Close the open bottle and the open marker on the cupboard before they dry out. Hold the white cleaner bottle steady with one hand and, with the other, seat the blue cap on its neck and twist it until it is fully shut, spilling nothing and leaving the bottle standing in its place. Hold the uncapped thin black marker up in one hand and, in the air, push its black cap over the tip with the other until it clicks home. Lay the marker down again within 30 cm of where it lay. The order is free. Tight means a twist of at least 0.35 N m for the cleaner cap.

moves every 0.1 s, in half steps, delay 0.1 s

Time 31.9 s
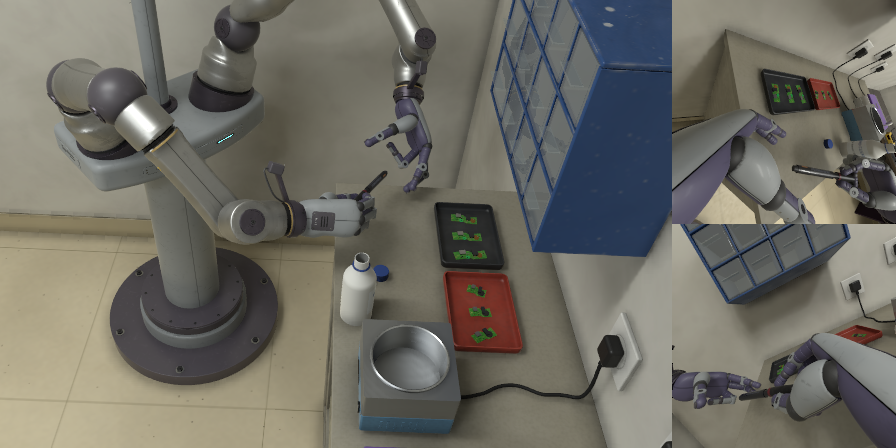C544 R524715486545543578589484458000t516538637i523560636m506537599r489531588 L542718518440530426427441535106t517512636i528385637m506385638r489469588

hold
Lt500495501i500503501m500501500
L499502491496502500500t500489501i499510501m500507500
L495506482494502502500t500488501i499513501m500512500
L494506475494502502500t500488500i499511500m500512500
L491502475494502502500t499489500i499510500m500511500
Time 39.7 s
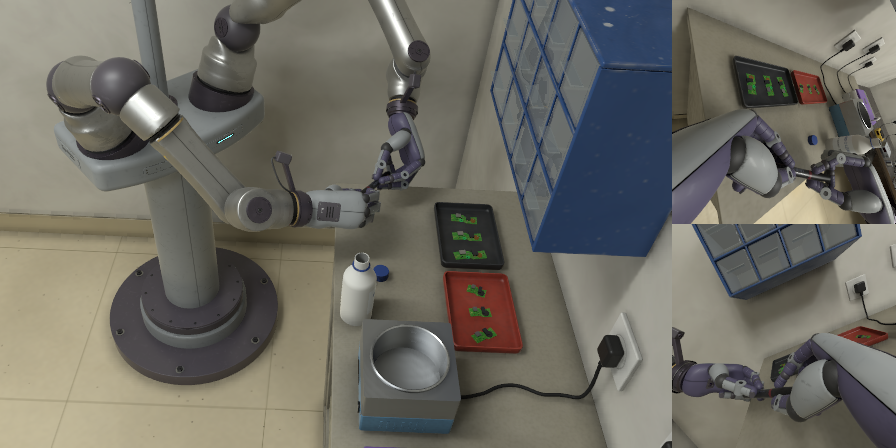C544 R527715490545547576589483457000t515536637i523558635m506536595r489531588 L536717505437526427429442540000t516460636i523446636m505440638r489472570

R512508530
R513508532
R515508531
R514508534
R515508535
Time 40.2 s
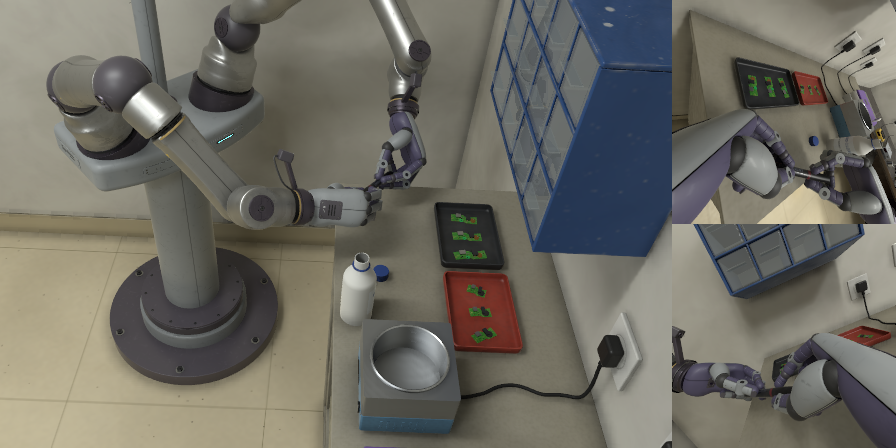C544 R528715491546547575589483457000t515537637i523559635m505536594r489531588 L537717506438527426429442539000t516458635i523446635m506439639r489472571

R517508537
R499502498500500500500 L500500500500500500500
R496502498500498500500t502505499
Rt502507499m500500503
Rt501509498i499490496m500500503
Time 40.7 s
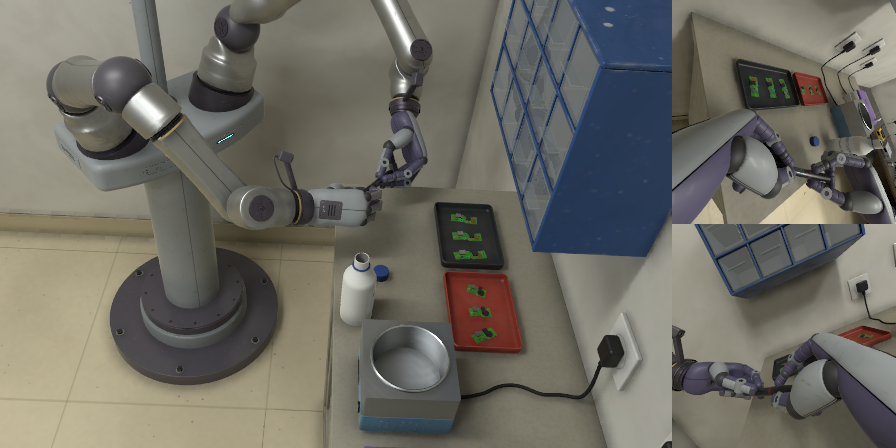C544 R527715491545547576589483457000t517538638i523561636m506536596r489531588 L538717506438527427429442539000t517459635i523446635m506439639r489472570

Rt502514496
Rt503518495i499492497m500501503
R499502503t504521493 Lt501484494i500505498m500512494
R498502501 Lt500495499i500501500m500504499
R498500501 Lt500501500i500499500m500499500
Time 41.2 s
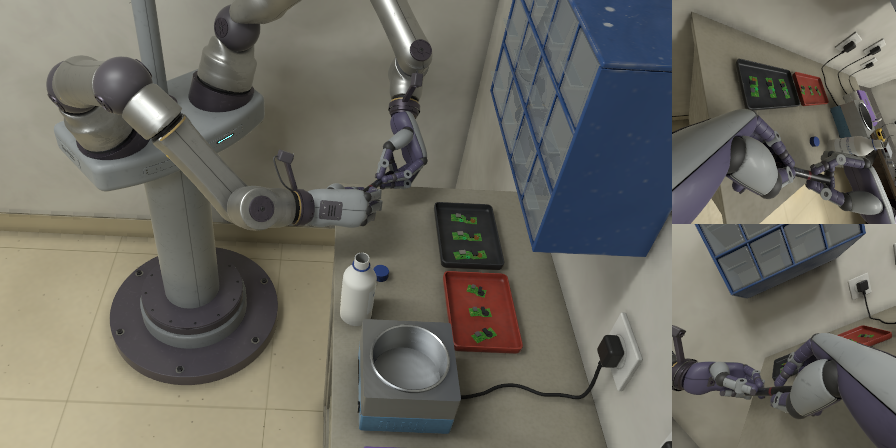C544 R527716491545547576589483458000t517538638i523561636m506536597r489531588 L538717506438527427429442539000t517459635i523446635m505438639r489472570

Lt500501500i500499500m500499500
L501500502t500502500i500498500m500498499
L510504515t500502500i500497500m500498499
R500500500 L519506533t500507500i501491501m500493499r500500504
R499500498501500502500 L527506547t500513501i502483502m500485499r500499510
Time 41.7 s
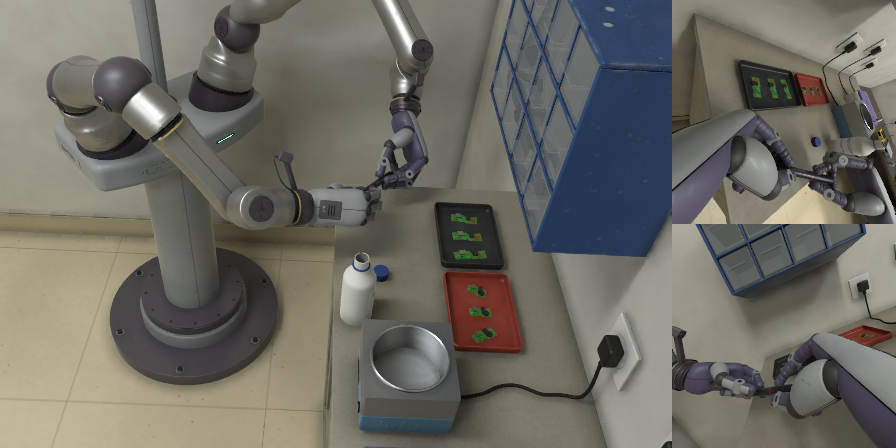C544 R527715491545547576589483458000t517538638i523561636m505537597r489531588 L539718508438527427429442539007t516462635i523443636m505435639r489472570

R502500499 L528504555t500518502i502483502m500484499r500499510
R506502498496502505500 L522490564t500516501i502480501m500486499r500498510
R511504498492504510500 L517474570t500509500r500498509
R516506499489506516500 L511468573
R521508496487508520500 L508468568t500501500r500499504
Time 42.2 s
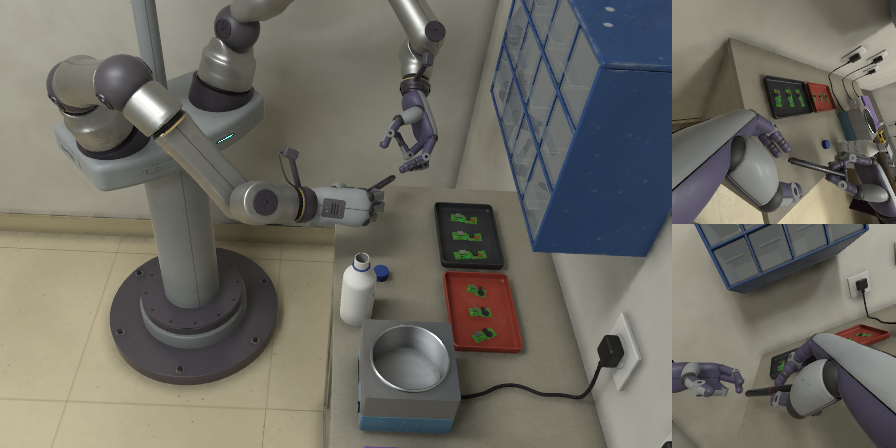C544 R529716491543552573589487456000t517538637i523561636m506537597r489531588 L545715525438527426428442539049t516481636i525417638m505415638r489470585

R522506498485510521500 L506474553i500499500
R524508497484510520500 L504482536r500500501
R524508497484510520500 L502492518
R521510496484508520500 L500498504
R513516494488506515500
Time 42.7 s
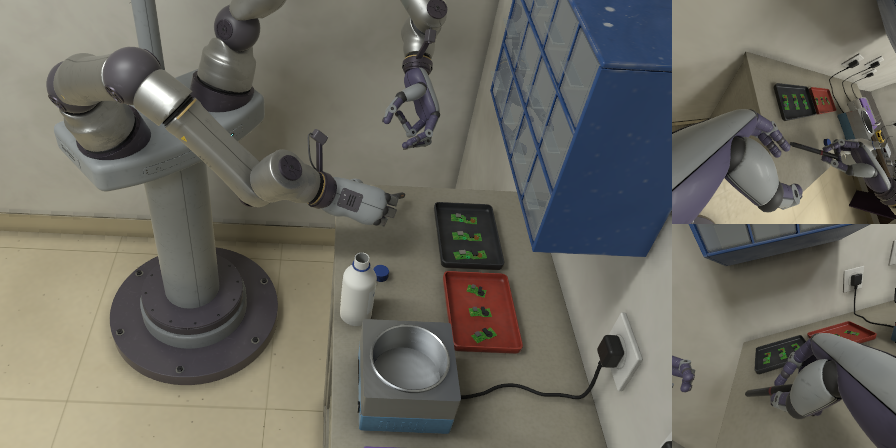C544 R535719490538570561586498450000t517538637i523561636m505537597r489531588 L546710536438527426429442539050t516482637i525416638m506415638r489469588

R505526492494504509500
R499532491498502504500
R496538491
R496536493
R497528495
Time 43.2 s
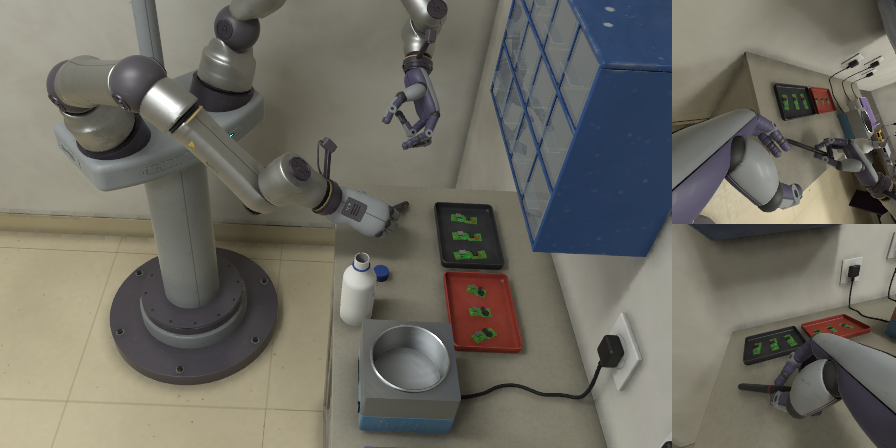C544 R535727487535574557585501447000t518538638i523562636m505537597r489531588 L546710536438527427429442539050t516482637i525416638m505415638r489470588

Rt498503499
R498504501t498505498
Rt498507498
Rt499512496
Rt501517495
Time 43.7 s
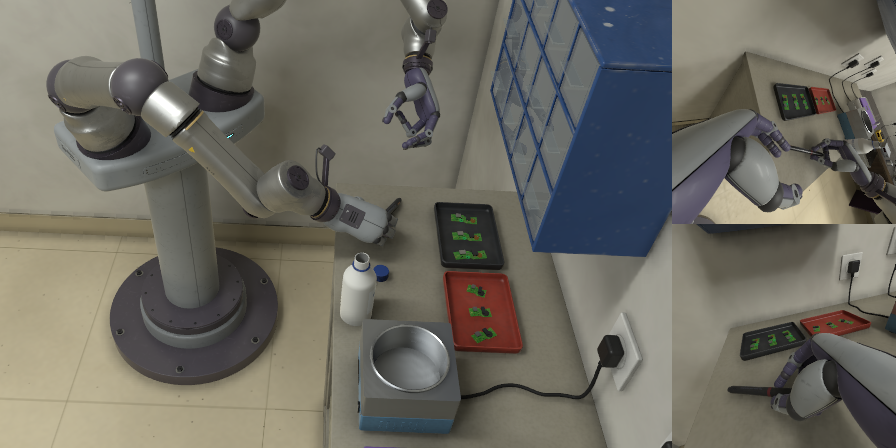C544 R535730487535574557585501447000t516536638i523559635m506537598r489531588 L546710536438527427429442539050t516482637i525416638m506415638r489470588

Rt502521493
hold
hold
Rt499506499
R502502499t500508498
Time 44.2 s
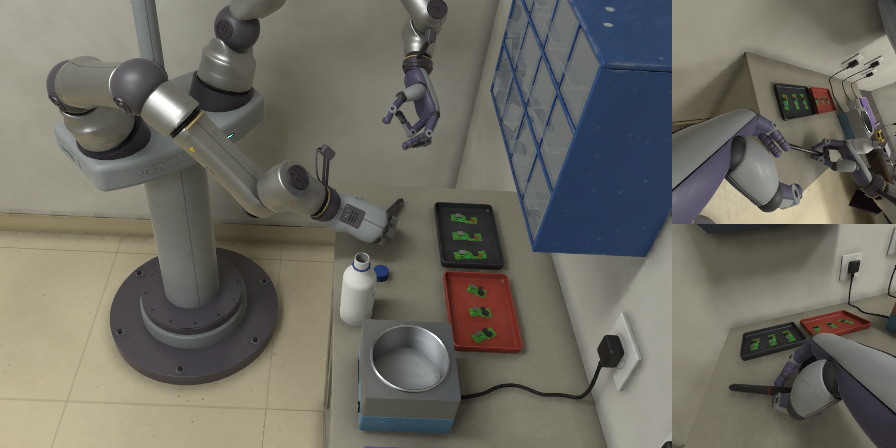C544 R535730487535574557585501447000t516538637i523560636m506537598r489531588 L546710536438527427429442539050t516482637i525416638m505415638r489470588

R502506499t501511498
R499508498t502516496
R499510498t503520495
R501510497t504523493
R502510499
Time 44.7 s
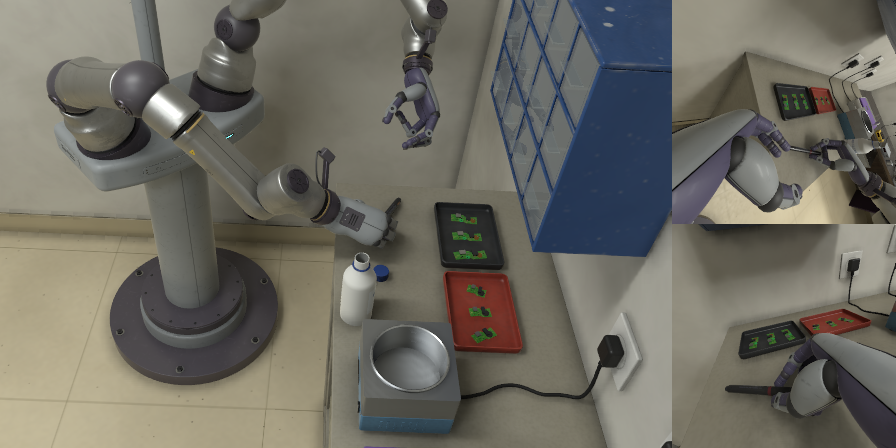C544 R535732486535574557585501447000t516538638i523560636m506537599r489531588 L546710536438527427429442539050t516482637i525416638m506415638r489470588

R500510500
R499510498499502498500
R500500500500500500500t499501499
Rt498501498
Rt498502497
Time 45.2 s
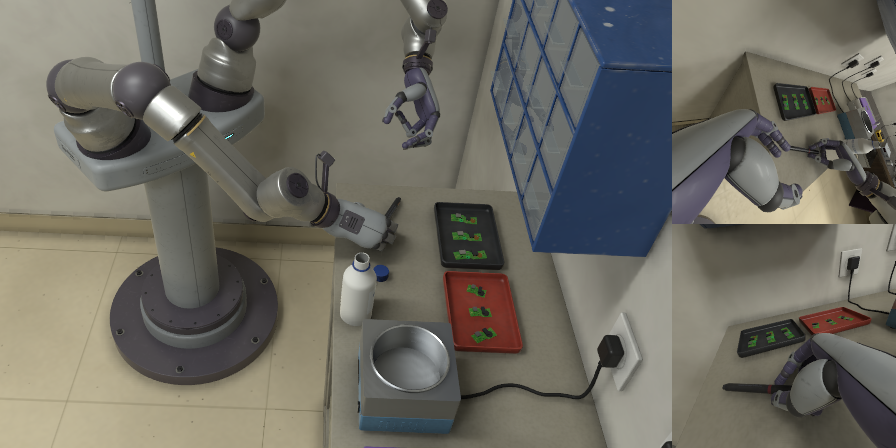C544 R535733486535574557585501447000t517538638i523561636m506537599r489531588 L546710536438527427429442539050t516482637i525416638m506415638r489470588

Rt499507496
Rt500512495
Rt501518495
hold
hold
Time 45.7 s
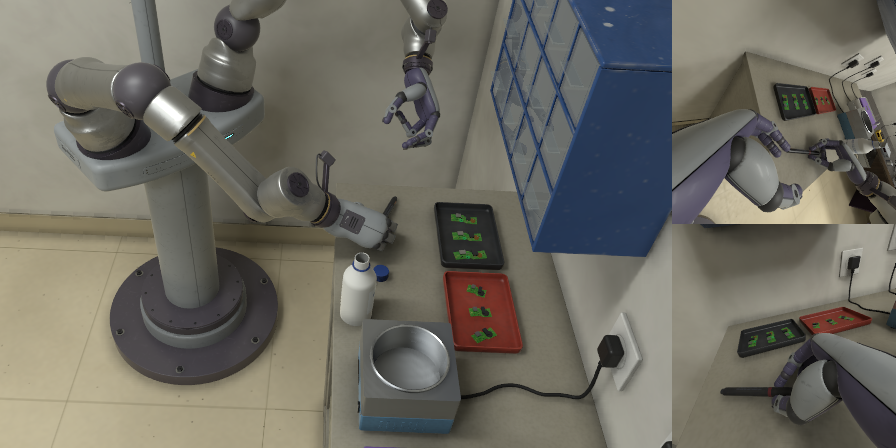C544 R535733486535574557585501447000t515537636i523559635m506537599r489531588 L546710536438527427429442539050t516482637i525416638m506415638r489470588

hold
R500500500t499503500i499492497
R500498500t500501500i500496499
Rt500500499i500501500
Rt500501499
R500494500t500500499i500503500
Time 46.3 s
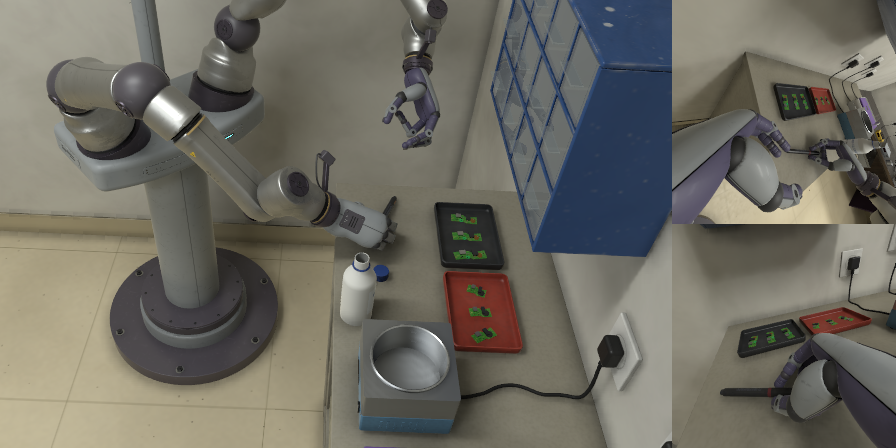C544 R535733486535574557585501447000t515535637i523560636m506537599r489531588 L546710536438527427429442539050t516482637i525416638m506415638r489470588

R500486500t500499500i500502500
R499472498t500497500i500504500
R497466495t501490500i501512501
R497462492t501487500i501516502
R498466494
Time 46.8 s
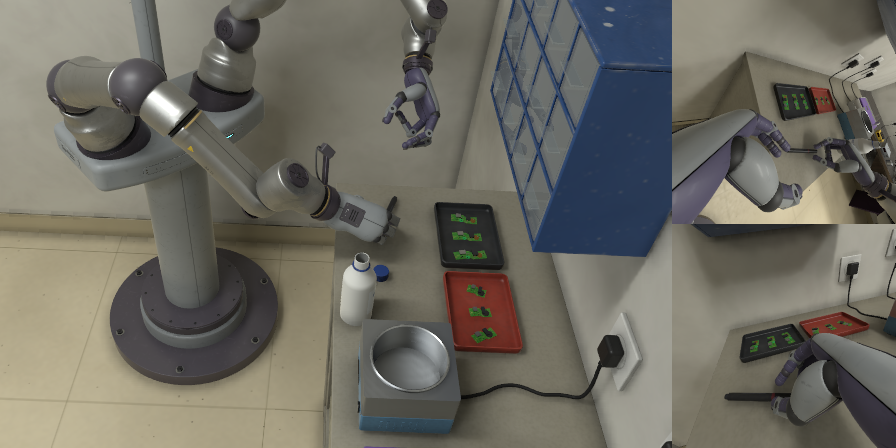C544 R535727486535574557585501447003t515532637i524567636m505537599r489531588 L546710536438527427429442539050t516482637i525416638m506415638r489470588

R498480497i501508501
R499494498
R500500500
hold
hold
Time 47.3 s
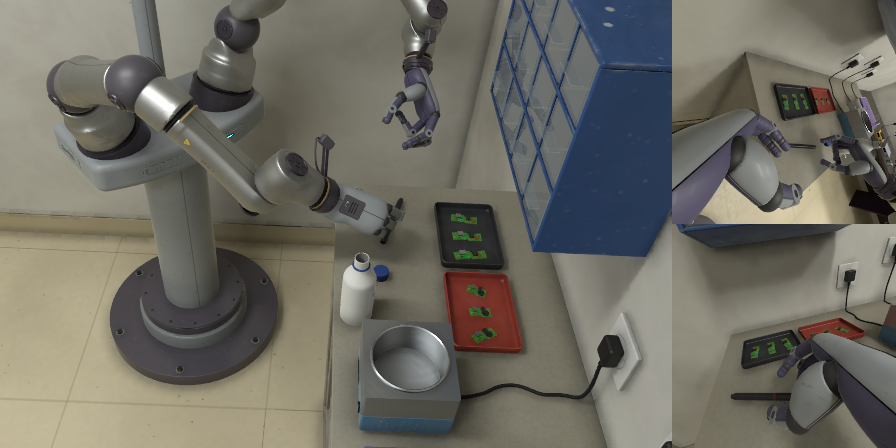C544 R534723485535574557585501447021t516521636i525581638m506537599r489531588 L546710536438527427429442539050t516482637i525416638m505415638r489470588

Lt500503501i500495501m500498500r500499501
Lt500512501i501485502m500491501r500495511
Lt500522501i502480502m500480502r498473536
Lt501525499i502475499m500477501r496441545
Lt501519498m500478499r494429533
hold
Lt500504499r498473501
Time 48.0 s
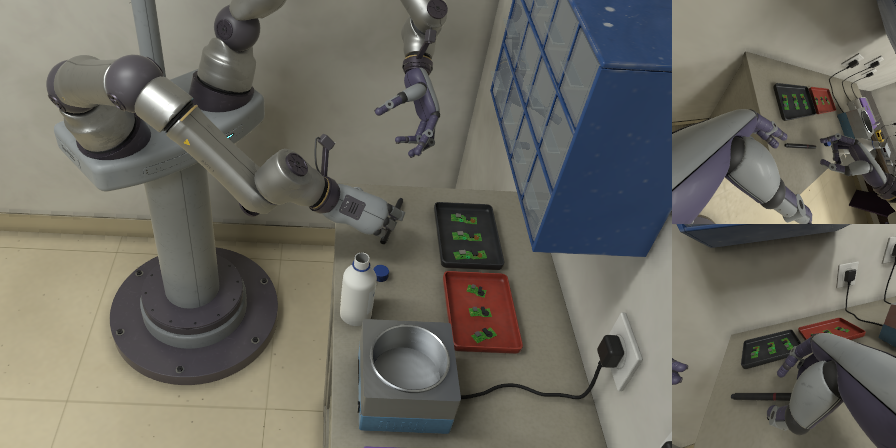C544 R534723485535574557585501447021t516521636i525581638m506537599r489531588 L546710536438527427429442539103t517509637i528388638m505391639r485418634

Lr499486498
R499498498t500497500i500503500 L499500498t500497501i500502501m500502500r500499499
R492486495499502498500t501494500i501506500 L497496488504496495500t500495501i500504501m500508500r500501499
R483472492496502498500 L493492474511494491500i500504501m500505500
R469466489492502495500 L486490456513494487500t500494500i500504500m500505500r500503500
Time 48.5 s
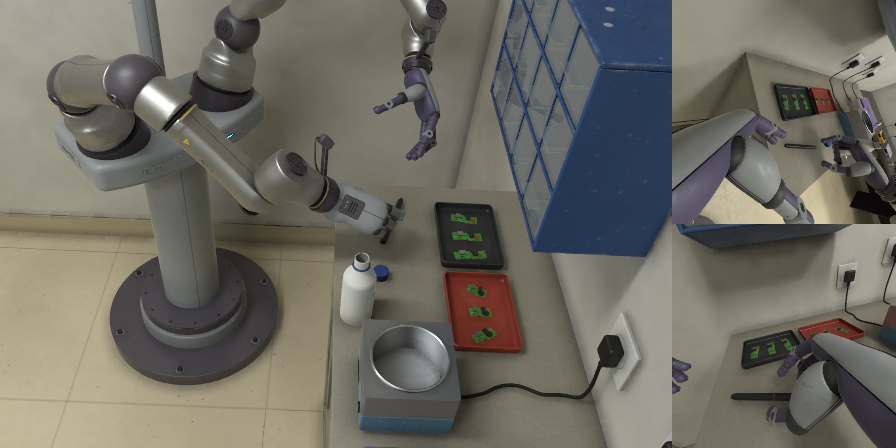C544 R534722485536574557585500447024t516519636i525583638m505537599r489531588 L546710535439529426427442538106t517510637i528387638m505387638r483391634

R459472484487502491500 L484494441510494486500t500495500i500504500m500504500
R452478481481504493500 L482494431506494484500
R448482479477506498500 L481494422504494483500i500499500m500501500
R442482476476508503500 L477492412500494481500t500494501i500502500m500501500
R438484473477510508500 L476494406497496481500t499500500i500501500
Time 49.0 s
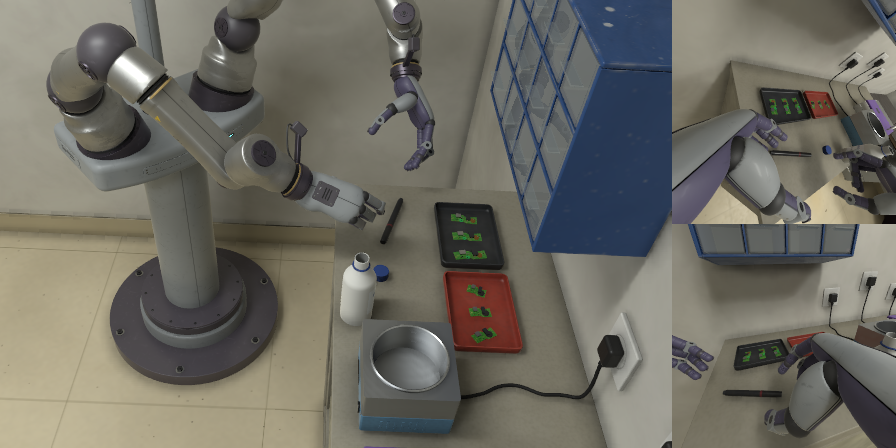C544 R523715480541579545583489445029t517516636i526586638m505537599r489531588 L542708518448542426418450529094t517503637i528393638m505393638r483394634

R434486476480514513500 L473496403491496479500t500498500i500501500
R438492478482516516500 L476498406490496480500t500503500i500501500
R455494481487512513500 L483500433493496485500t500502500
R474498488493506507500 L490500459495496492500
R481498493494506506500 L493498471496498493500
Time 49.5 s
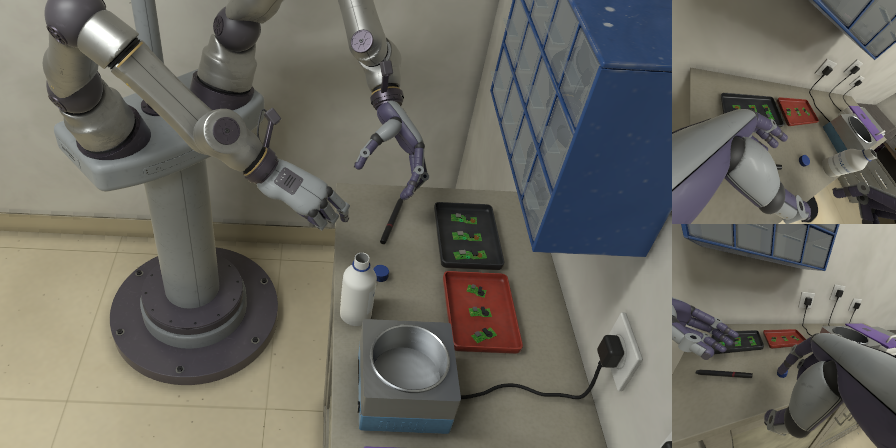C544 R507712472536589526577487437029t517516636i526586638m505537599r489531588 L536707494458546422410467529092t517502637i527394639m506394638r483394634

R484500494496506505500 L492500472496498493500
R483496492496504505500 L492500472496498493500
R482496490496506505500 L493500471496498493500
R476500492495508508500 L491500463495498492500
R460500485490512511500 L483502437490496488500
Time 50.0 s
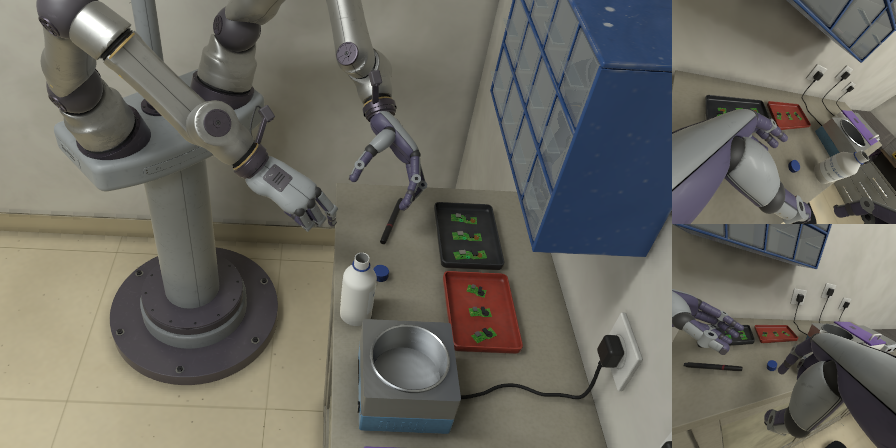C544 R501711470533592521574488434029t517516636i526586638m506537599r489531588 L534707486462545419408474529092t517503637i527395639m505394638r483394634

R445496478485516514500 L477502412485494484500
R441496474483516518500 L475504402482494483500
R443496475482512521500 L476506406480492484500
R450498477485504524500 L478508414478492488500
R459500481488498526500 L480510425476494492500
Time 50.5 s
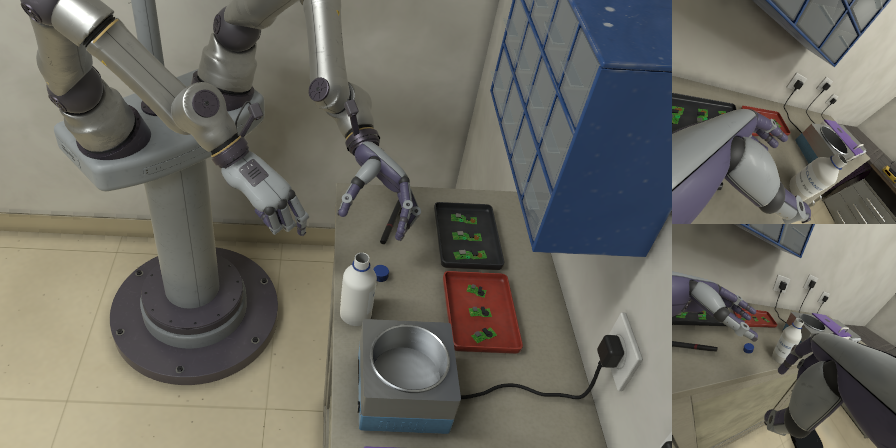C544 R487710463521598506567490426029t517516636i526587638m506537599r489531588 L529707464472538412404491527092t517503637i527395639m506394638r483394634

R472500487492494524500 L486512445478496495500
R483500492495494518500 L490512462483498496500
R491500497497494514500 L495510477489498498500
R496498498498494508500 L497508488493500500500
R500500500
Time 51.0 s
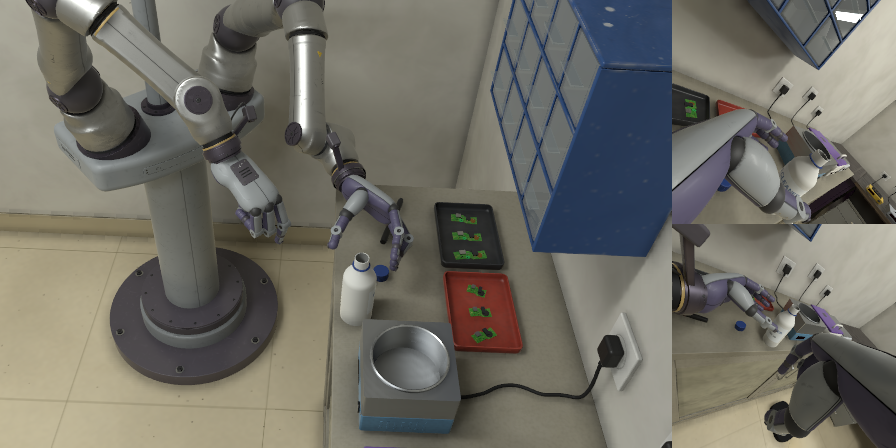C544 R479710460502600499571498429029t517516636i526587638m505537599r489531588 L525710450476524406403500525092t517503637i527395639m506394638r483394634

R500500500501500502500 L499502498
hold
L500500500
L500502496t500498500i500502500m500504500r500503500
L497504481t500497500i500503500m500505500r500504500
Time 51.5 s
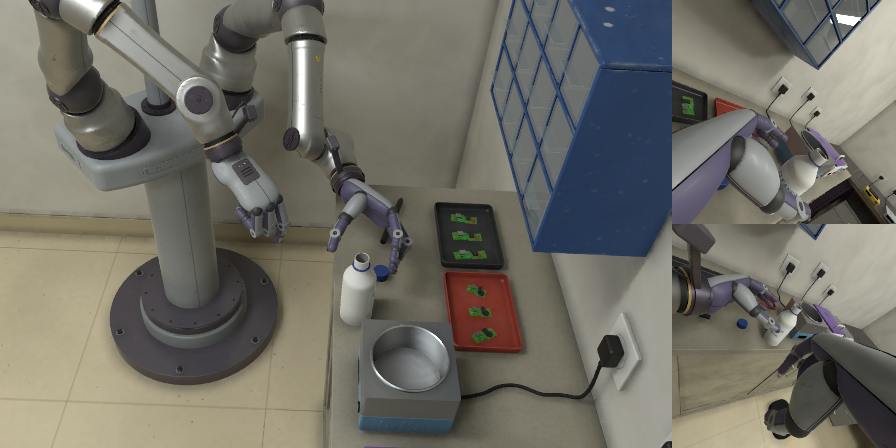C544 R479710460500600500572500430029t517516636i526587638m506537599r489531588 L525710449476523406403500525092t517503637i527395639m506394638r483394634

L493508467m500505500
L491512456500498500500t500497500i500503500m500505500r500504500
L491512453t500497500i500503500m500505500r500504500
L491512460m500505500r500504500
L493508471t500497500i500503500m500505500r500504500
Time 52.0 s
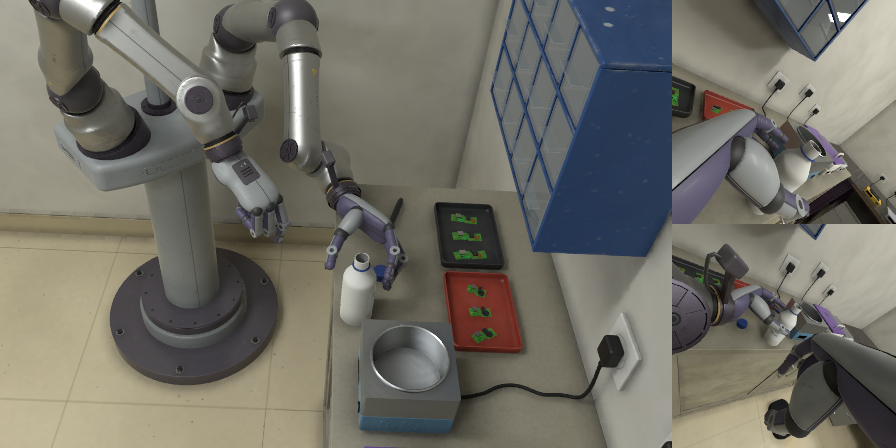C544 R479710460500600500572500430029t517516636i526587638m506537599r489531588 L523712440476523405403500524082t517498637i527399639m506401638r484399634

L495504484m500505500r500504500
Lt500498500i500503500m500505500r500504500
Lt500497500i500503500m500505500r500504500
Lm500505500r500504500
Li500503500m500505500r500505500
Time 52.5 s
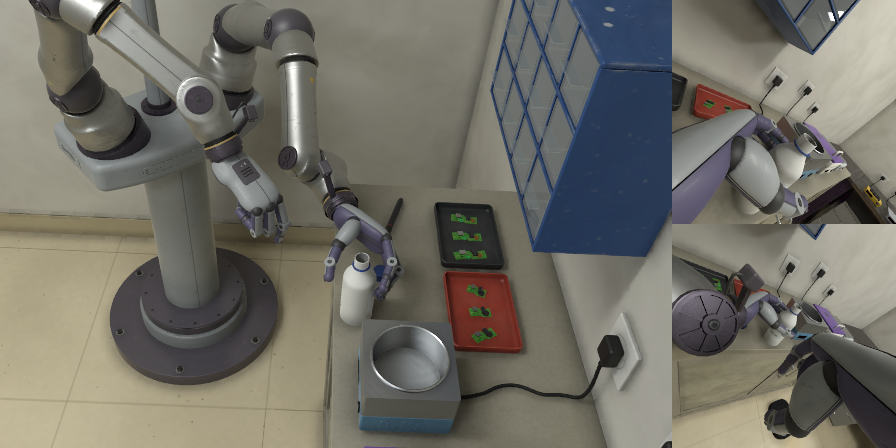C544 R479710460500600500572500430029t517516636i526587638m506537599r489531588 L522714436477523405403500524073t517495637i527403638m505409638r484405634

Lt500497500m500501500r500505500
Li500503500m500499500r500505500
Lt500497500i500503500r500505500
Lt500497500r500505500
Lt500497500i500503500r500501500
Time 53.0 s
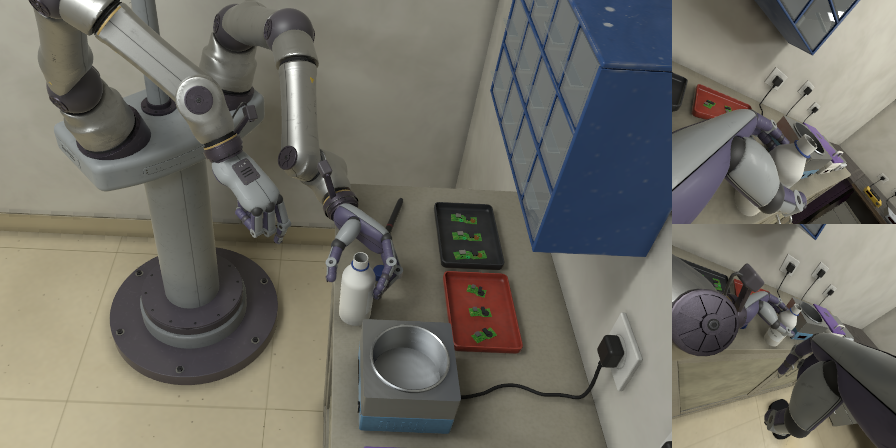C544 R479710460500600500572500430029t517516636i526587638m506537599r489531588 L522714436477523405403500524066t517491637i526407638m506411638r485412634

Lt500497500i500503500
Lt500497500i500504500
Lt500496500i500504500
Li500504500
Lt500496500i500505500
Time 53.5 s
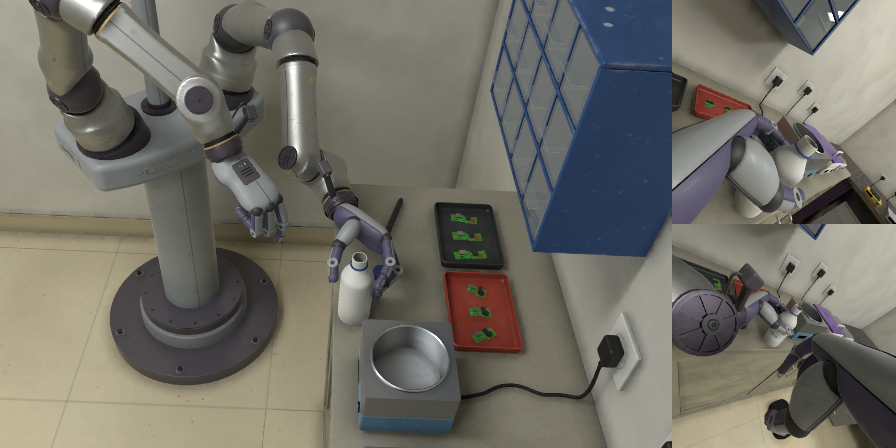C544 R479710460500600500572500430029t517516636i526587638m505537599r489531588 L522714436477523405403500524060t517487637i526412638m506410638r485413634

Lt500495500i499506500
Li499506500
Lt500495500i500502500
Lt500493499i500506499m500503500r500502499
Lt501482497i499512498m500506499r500503499
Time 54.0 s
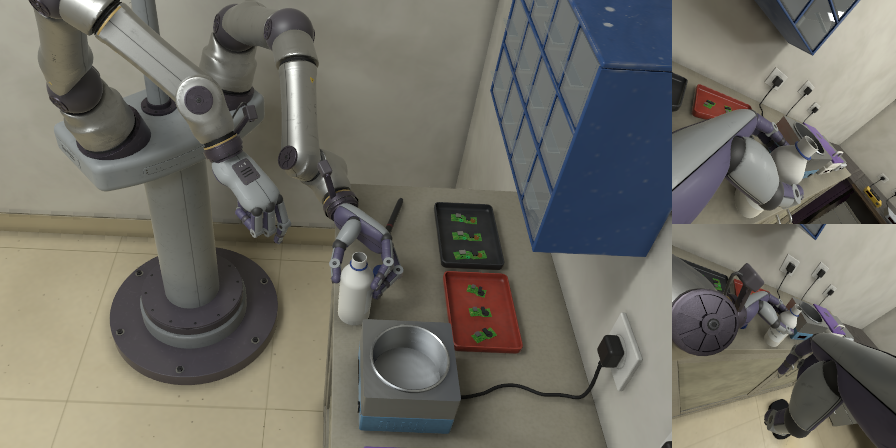C544 R479710460500600500572500430029t517516636i526587638m506537599r489531588 L522713436477523405403500524053t517483637i525417639m506410638r485413634

Lt502473494i499518496m500509498r500505499
Lt502474494
Lt502472493i498520495m500508498
L502490499r500504500
L502476499
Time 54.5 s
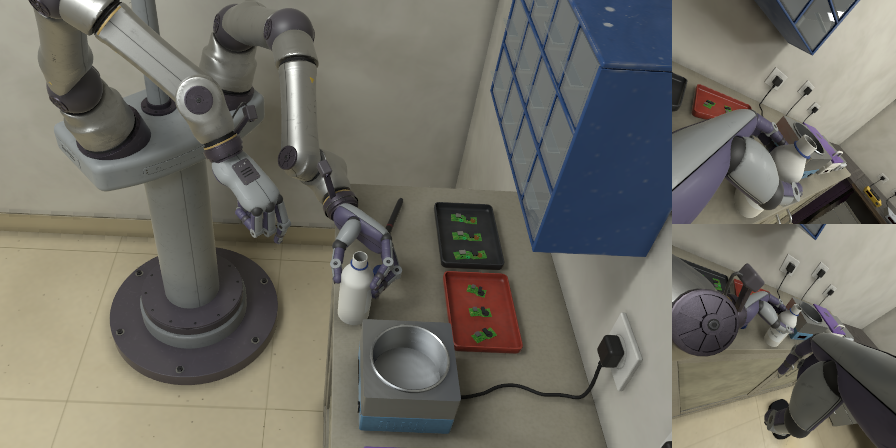C544 R479710460500600500572500430029t517516636i526587638m506537599r489531588 L522713436477523405403500524047t517480637i525419638m505415637r485415633

L501468502t502472493
L500470507
L501478521500502500500
L504486536500504500500
L507494555500506500500
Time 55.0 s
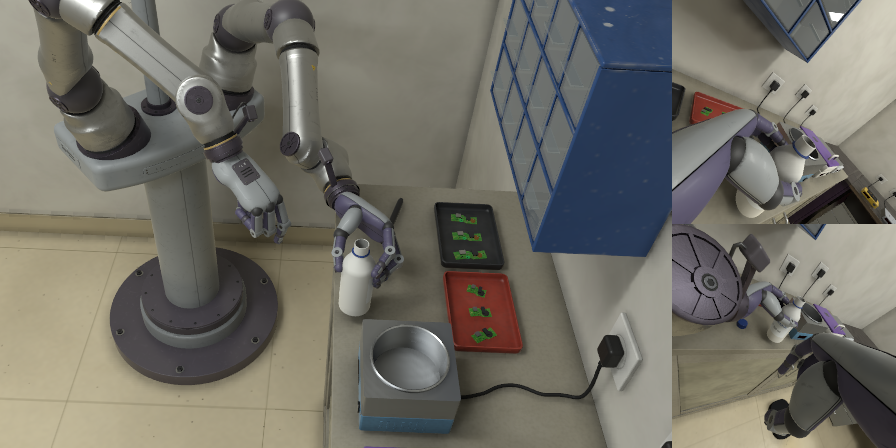C544 R479710460500600500572500430029t517516636i526587638m506537599r489531588 L522707438476523406403500525046t517480637i525419638m506415637r485416634

R502500499 L506496572498508501500
R516498499498498501500 L504498581498510501500
R533494500496496505500 L505500582500510500500
R557490499496494505500 L507498586500510500500
R574488497496494505500 L506498587500510500500
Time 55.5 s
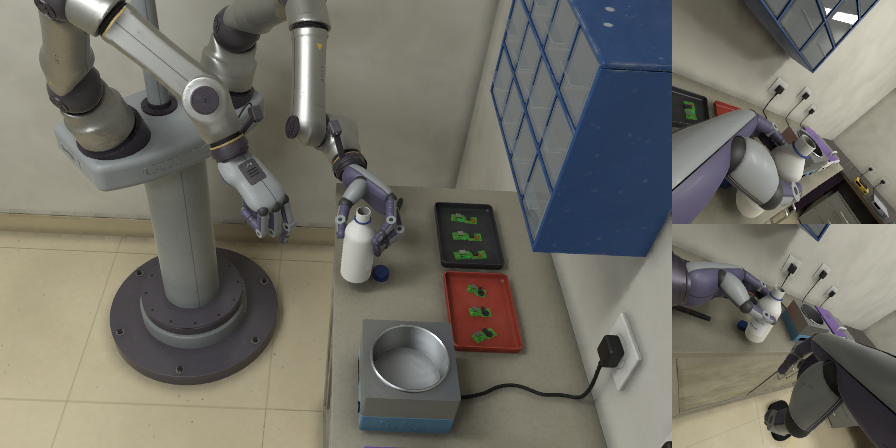C544 R482710460499600499573500431029t517516636i526587638m506537599r489531588 L523707457469522407405500532046t517480637i525419638m505415637r485416634

R582490498497494502500 L506500584500510500500
R586492497496494500500 L506500587500510500500
R588496496497494499500 L506500584500510500500
R588500496499496498500 L506498584500510500500
R588506496498496497500 L507498586500510500500
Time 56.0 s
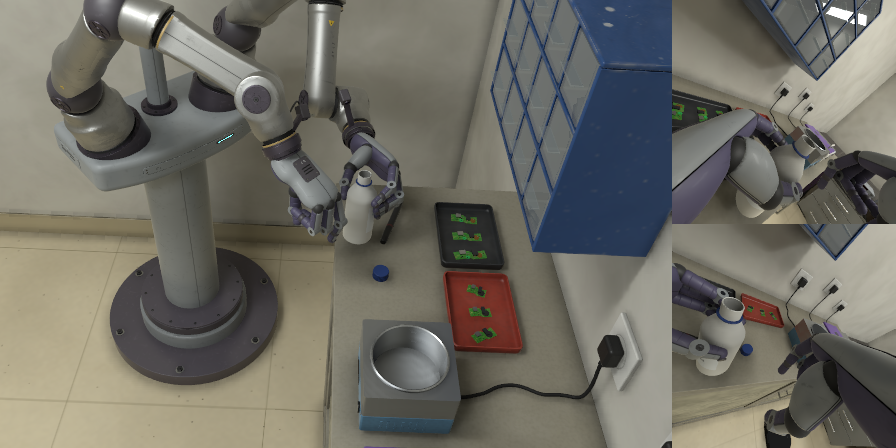C544 R504707459497600496577500436029t517516636i526587638m506537599r489531588 L525707481461522411408500540046t517480637i525419638m506415637r485416634

R585510495500496496500 L507500586500510500500
R581520496501496494500 L506500579500508500500
R573532496501496494500 L505500571500508500500
R561544494501496494500 L504506554m500507499r500505499
R544552495502498496500 L504514536500504500500
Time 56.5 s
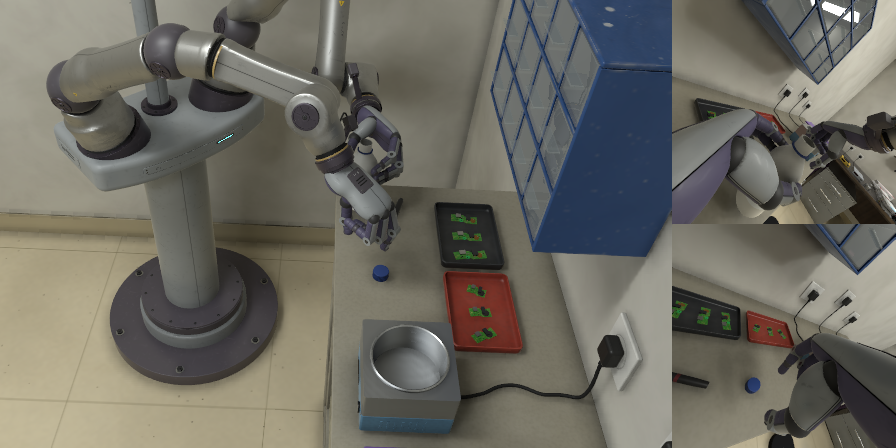C544 R527712458500600497579498439029t517516636i526587638m505537599r489531588 L526706503454523414412500547046t517480637i525419638m506415637r485416634

R526548495503500501500 L501520516500504500500
R513540499 L503528505
R503524498503500501500 L502520499
hold
L500500500
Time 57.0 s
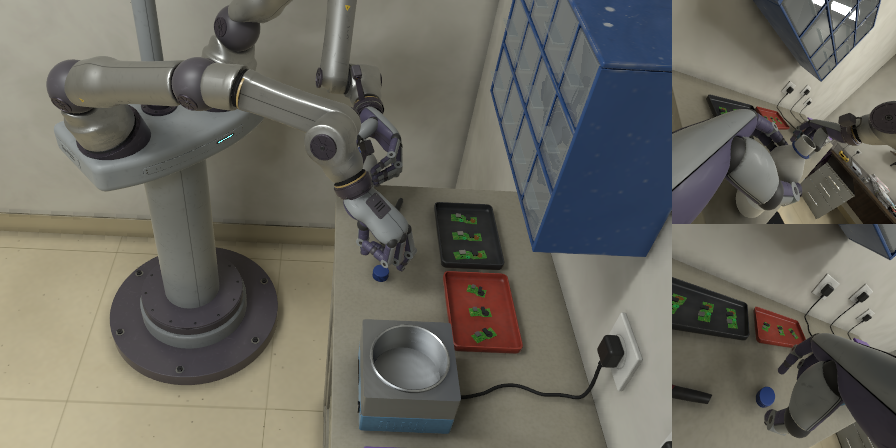C544 R533724457500600500580500440029t517516636i526587638m505537599r489531588 L526712508452523415413500549046t517480637i525419638m505416638r485416634

hold
hold
L500502500
L500504500
L500506500
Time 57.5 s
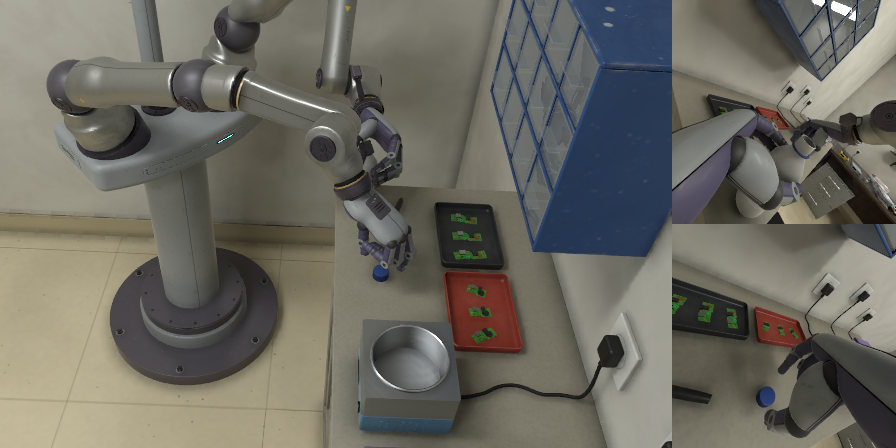C544 R533723457500600500580500440029t517516636i526587638m505537599r489531588 L526712508452523415413500549046t517480637i525419638m506416638r485416634

L500506500
L500506500
L498506501
L498508501
L500498500
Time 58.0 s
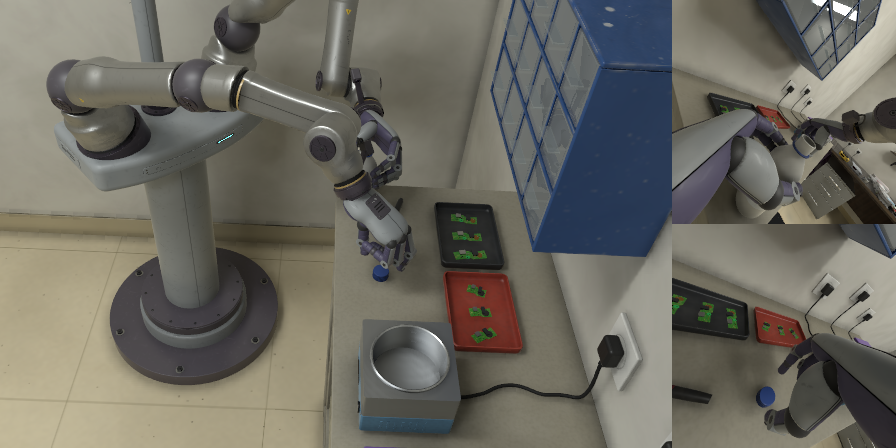C544 R533723457500600500580500440029t517516636i526587638m506537599r489531588 L526714508452522415413500549046t518480637i525419638m505416638r485416634

hold
hold
L500500500
hold
hold
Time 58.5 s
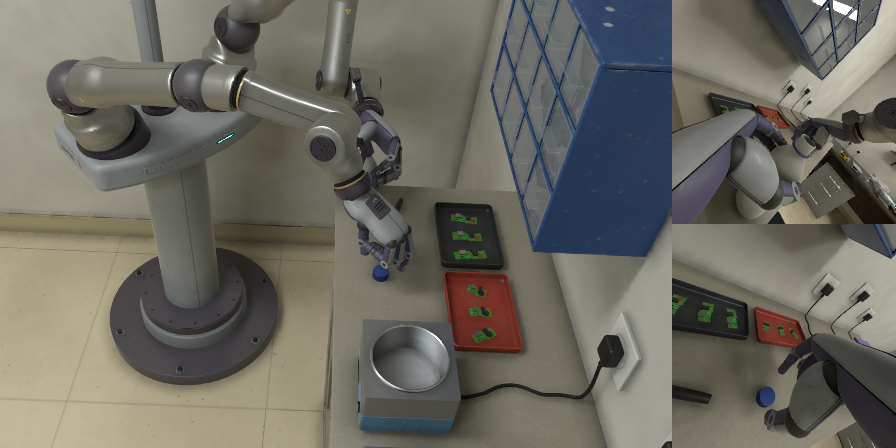C544 R533723457500600500580500440029t517516636i526587638m506537599r489531588 L526714508452523415413500549046t518480637i525419638m505416638r485416634

R501520502t500504500i500498500
R501540502i500497500m500499499
R501546502t500512499i499489499m500498496r500499497
R501538502t500502500i500497500m500499500r500500501
R501524502t500508499i499492499m500500499r500500499
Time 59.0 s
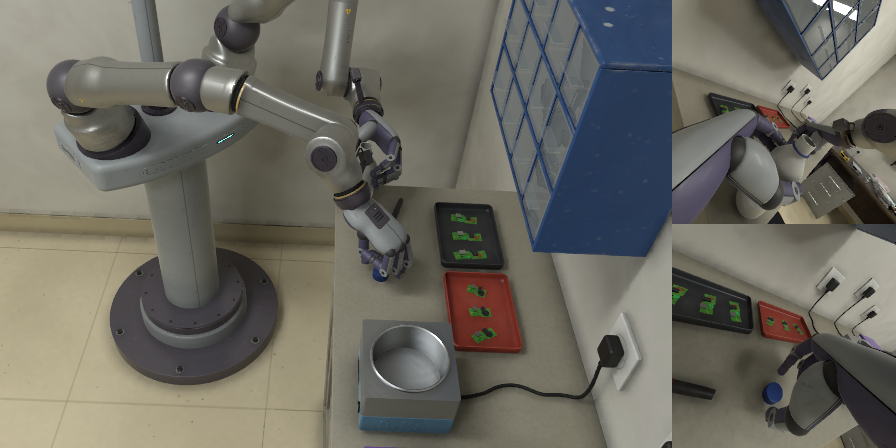C544 R534730458500600500580500440022t517520636i525583638m506536598r489530588 L526714508452523415413500549046t518480637i525419638m506416638r485416634

Rt499497501i500503501m500501502r500501501
Rt499497501
Rt500494501r500500501
Rt500501500i500497500
Rt500505500i499494500
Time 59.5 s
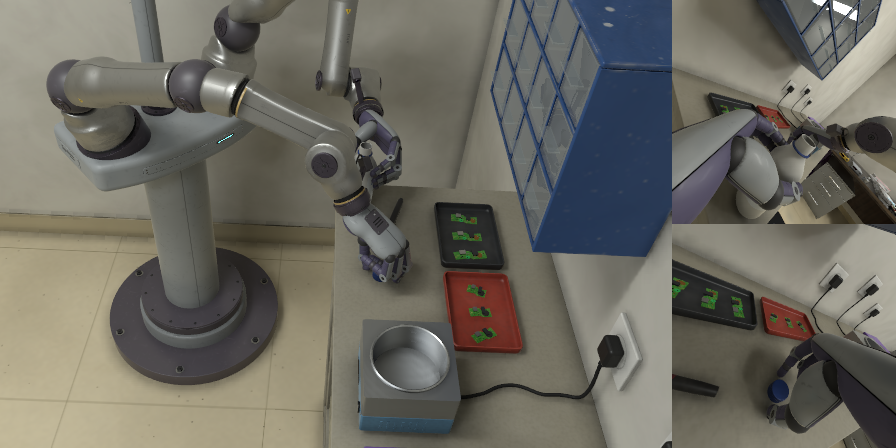C544 R534733458500600500580500440020t516522637i525581638m506536598r489531588 L526714508452523415413500549046t518480637i525419638m506416638r485416634

Lt500472492i499518496
Rt500505500i499495500
Rt500505500i499494500
Ri499494500
R500502500t500505500i499494500
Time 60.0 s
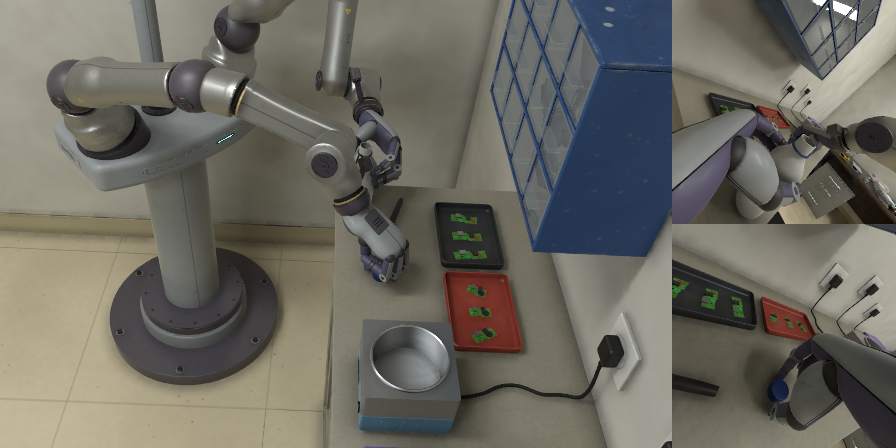C544 R534733458500600500580500440012t516526637i524574638m505536599r489531588 L526714508452523415413500549046t517480637i525419638m506416638r485416634

Rt500505500i499494500
Rt500504499i499495499
Rt501510497i499489496m500499496r500499496
Rt502517495i499482493m500498495r500498495
Rt502518495i498481493m500498495r500498495
